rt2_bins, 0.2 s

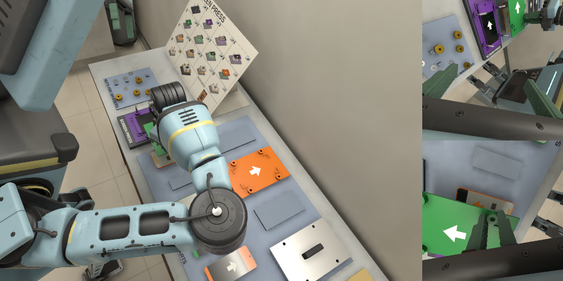R 424 -129 946, 0 0 -100, -92 -38 0, 18. L 485 263 1070, -30 -69 -66, -50 -48 72, 110. Base. Camera 219 -501 1631, 39 39 -83, 81 -58 10

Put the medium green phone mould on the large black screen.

0 119 159 136 128 128 128 255 128 128 128 128 128 128 0 128 128 128
